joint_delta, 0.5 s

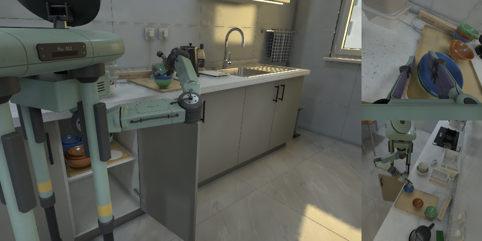R joints 59 92 -64 96 -60 59 -44, 809 73 921, 40 78 -48, 91 -30 28, 30. Torso joints 434. Base. Camera -392 -631 1150, 86 39 -34, 42 -91 2

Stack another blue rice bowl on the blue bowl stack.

R501497497503497497499470 B500500500
